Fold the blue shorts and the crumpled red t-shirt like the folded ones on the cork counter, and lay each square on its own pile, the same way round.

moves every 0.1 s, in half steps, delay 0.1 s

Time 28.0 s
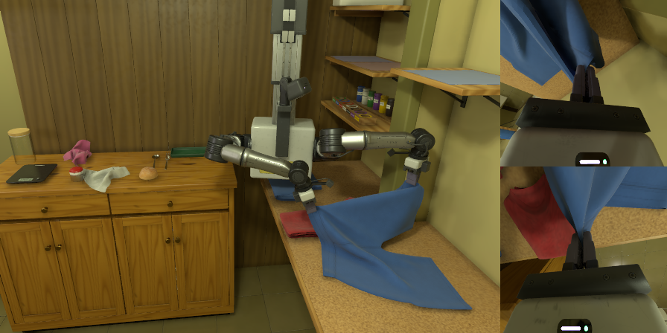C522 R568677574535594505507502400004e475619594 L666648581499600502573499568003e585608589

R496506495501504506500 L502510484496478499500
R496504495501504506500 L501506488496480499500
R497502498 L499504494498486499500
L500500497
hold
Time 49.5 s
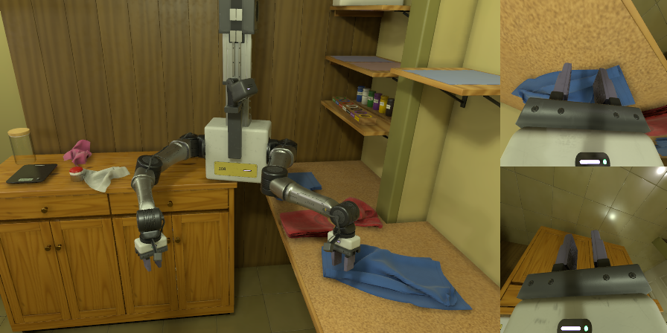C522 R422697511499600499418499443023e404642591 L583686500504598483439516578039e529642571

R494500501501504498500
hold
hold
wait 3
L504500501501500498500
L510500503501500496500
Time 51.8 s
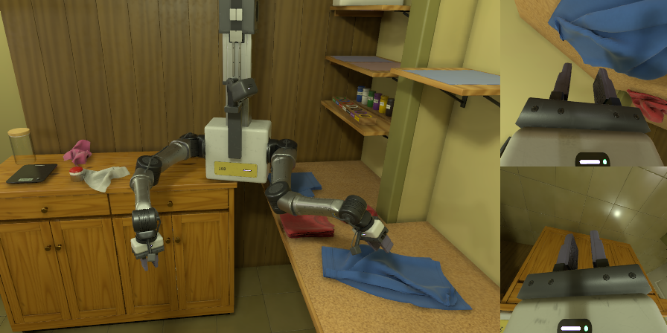C522 R420697511501600500416500446023e404642591 L620672510569572497458544579039e536661570

L526432504512504445500e516550509
L513428499515506442500e517552510
L496426495516508440500e518556513
L478428489519508440500e518556516
L461432482520510438500e519558518
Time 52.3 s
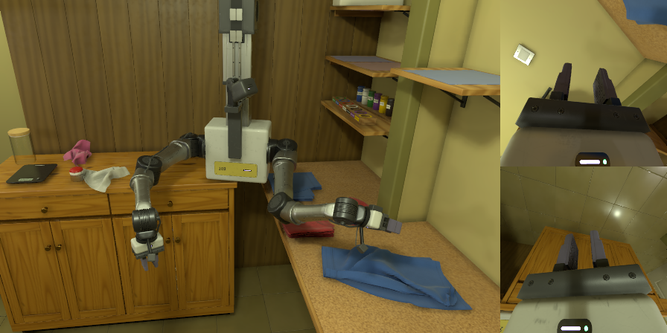C522 R420697511501600500416500446023e404642591 L625653510596528499487548587039e540674573

L440438474519514435500e518560520
L420446467521516434500e521562525
L399456459523520433500e521558525
L379464445526526433500e521552525
L358470430530534431500e525544523
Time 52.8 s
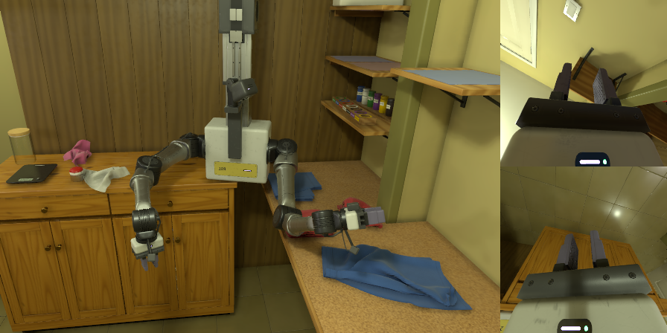C522 R420697511501600500416500446023e404642591 L607637503594470486522526594039e545690579

L497496498501502498500
hold
hold
hold
hold
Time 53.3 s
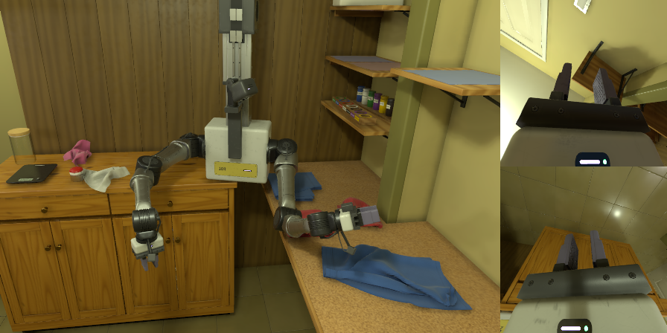C522 R420697511501600500416500446023e404642591 L605636502593468484525524594039e545690579

R500498500
R500490500e500490500 L500492500e502490501
R500478500e500478500 L500478500e502478501
R500466500e500464500 L500464500e500464500
R500456500e500456500 L500456500e498456499
R500446500e500450500 L500446500e500450497
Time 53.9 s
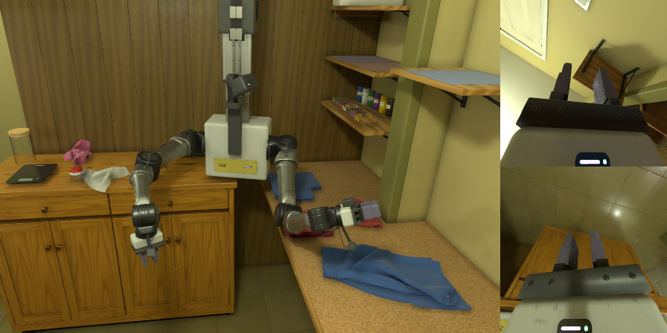C522 R420691511500600500416500446023e404638591 L605630502593468484525524594039e545686579

R500446500e500452500 L500446500e501450496
R500452500e500456500 L500452500e501454498
R500458500e500458500 L500458500e500458500
R500460500e500458500 L500460500e500458500
R500458500e501458498 L500458500e500458500
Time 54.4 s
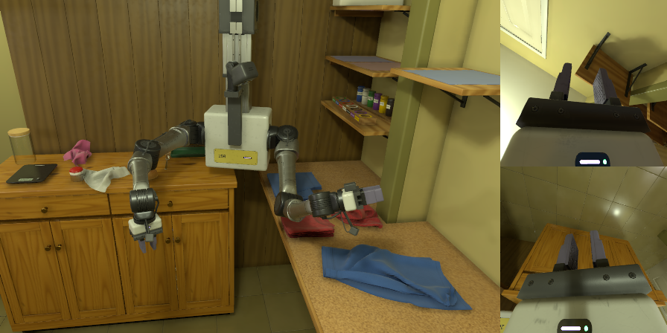C522 R420678511500600500416500446023e404625591 L605617502593468484525524594039e545673579

R500458500e500458500 L500458500e500458500
R500458500e500458500 L500458500e500458500
R500456500e500456500 L500456500e500456500
R500458500e501458498 L500458500e500456500
R500456500e501456498 L500458500e500456500
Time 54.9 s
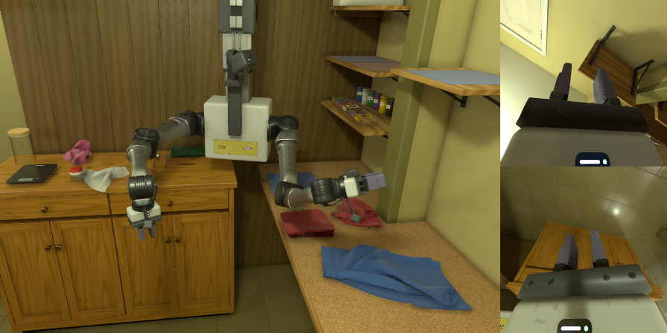C522 R420666511500600500416500446023e404613591 L605605502593468484525524594039e545661579

R500458500e501456498 L500458500e500458500
R500464500e501462498 L500464500e502462501
R500476500e501470498 L500476500e500470503
R500490500 L500490500
hold
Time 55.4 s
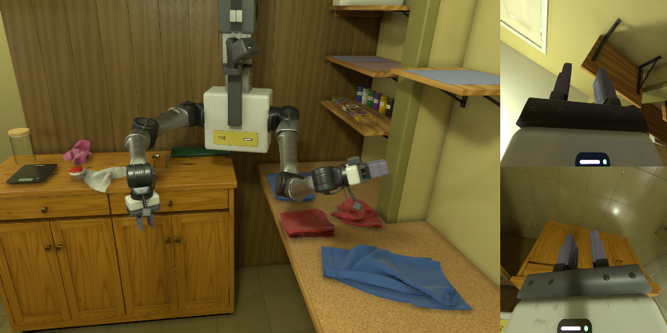C522 R420657511500600500416500446023e404603591 L605596502593468484525524594039e545651579

hold
hold
hold
hold
L497496500
L494488498502500494500
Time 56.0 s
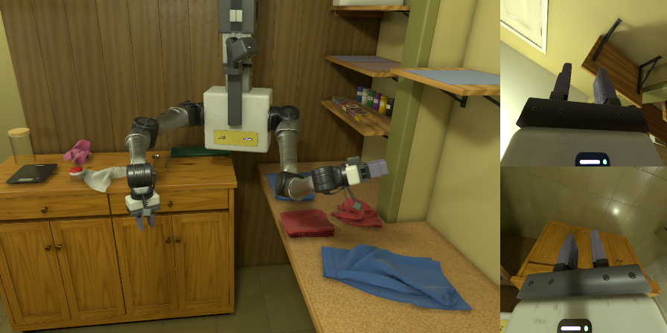C522 R420657511500600500416500446023e404602591 L605596502593468484525524594039e545650579

L486478495502502487500
L477468491504504481500
L468456487508506476500
L456446483511506468500
L442440481511508461500e522500501
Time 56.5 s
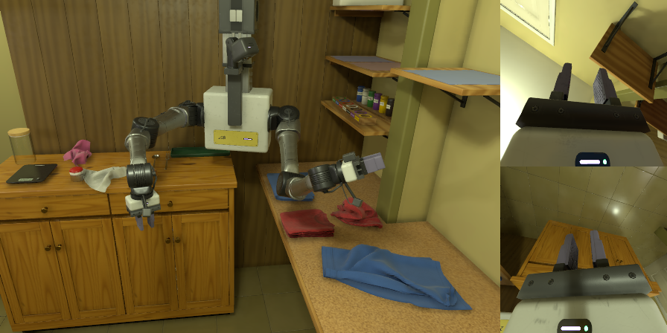C522 R420657511500600500416500446023e404602591 L600589500588456480530517594039e546650579

L428440480514508453500e526502501
L412440479516508447500e529502501
L395446474519506442500e529502501
L379454472521506436500e528502503
L364470474521506429500e532502503
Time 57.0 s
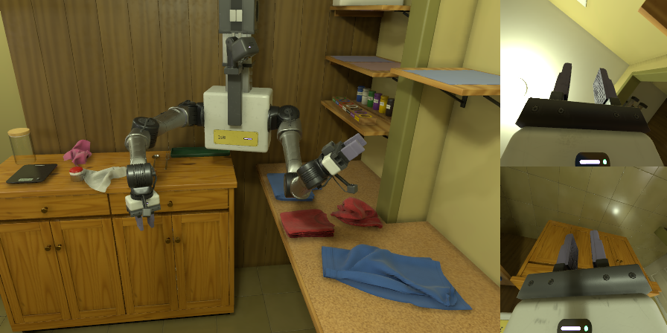C522 R420657511500600500416500446023e404602591 L579574494559427467537488592039e553650579

L351492474523504423500e536502504
L342518473526500420500e538502505
L337546474526500415500
L334574477525502414500
L334596481526506415500
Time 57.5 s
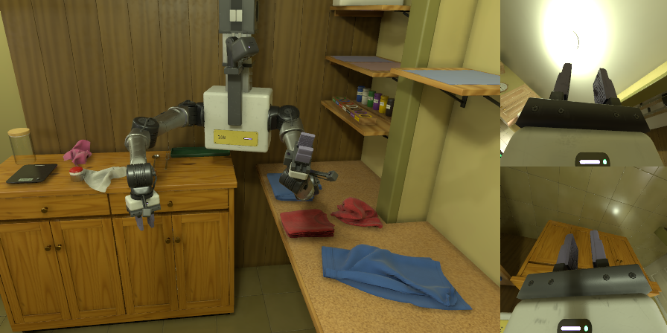C522 R420657511500600500416500446023e404602591 L538574486500415447515447584039e561651580

L333610486530514421500
L333616493537522431500
L330614504546530442500
L322604522555538454500
L322594539565542461500e473436469
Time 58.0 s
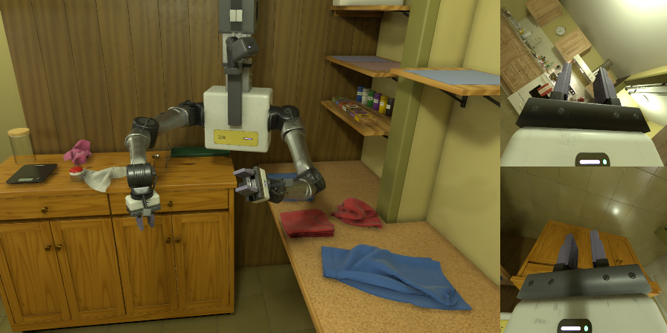C522 R420657511500600500416500446023e404602591 L493603483443455431482425564039e564648579

L329588560573540464500e462430468
L348586575574536462500e455424470
L373584588575528458500e453420473
L405582592570520454500e454422479
L434582593563512449500e454424485
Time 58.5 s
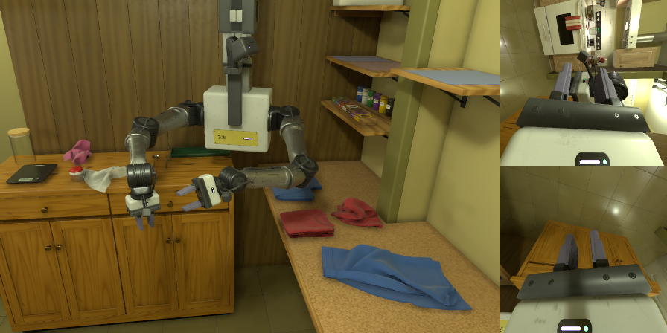C522 R420657511500600500416500446023e404602591 L451628499418522448466407515039e553630572

L463578589558506446500e454428489
L490568579551500446500e460430494
L510558569544494445500e462434498
L523548561537490448500e466440500
Re500498500 L533536553532488452500e469446502
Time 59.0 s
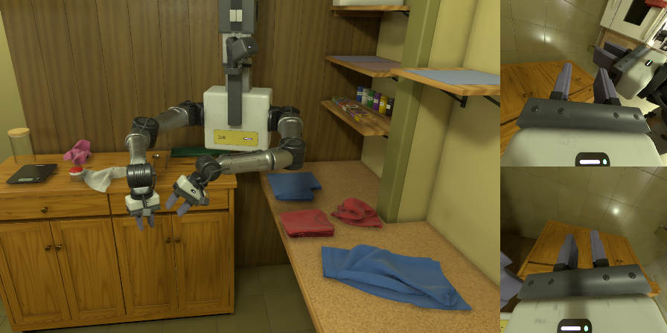C522 R420657511500600500416500446023e404602591 L442648521442577476427437473039e542612569

L540526544527488455500e475452504
L542516535520486458500e477456505
L539510528517486463500e477464505
L534504522512488469500e479468505
R500500500 L528500515510490475500e484474506
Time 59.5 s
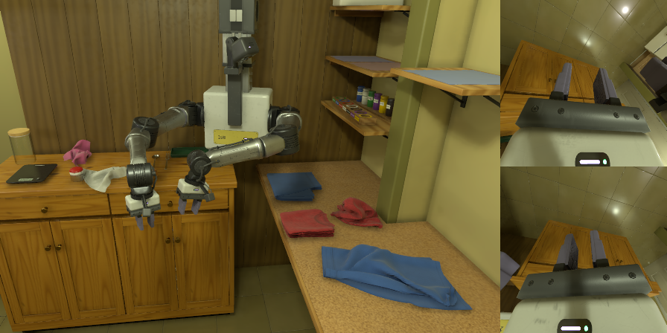C522 R420657511500600500416500446023e404602591 L453655532479597492415478453039e536599570

L521498512507492483500e486484502
L513500507504496488500e490490503
L505500503
hold
hold
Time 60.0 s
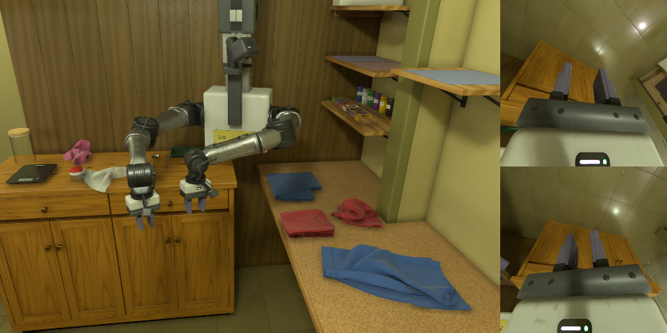C522 R420657511500600500416500446023e404602591 L458655535494600496416493447039e533595571

hold
R500508500e500510500 L500508500e500508500
R500520500e500522500 L500520500e500520500
R499532502e500534500 L500532500e500532500
R500542500e500542500 L500540500e500542500
R500552500e500548500 L500550500e501550498
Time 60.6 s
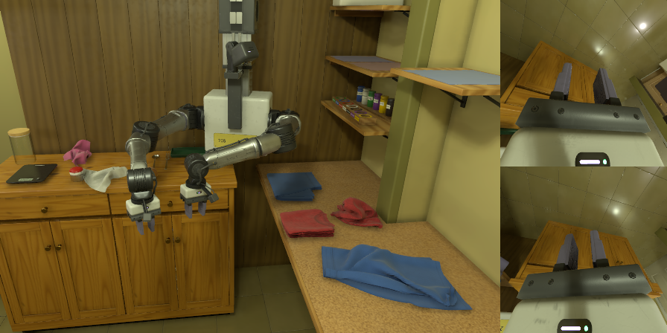C522 R420662511500600500416500446023e404606591 L458660535494600496416493447039e533599571

R500552500e500546500 L502552501e501548498
R500544500e500540500 L500546500e500540500
R500536500e500536500 L500538500e500536500
R500536500e500538500 L500538500e500538500
R500540500e500542500 L500540500e500542500
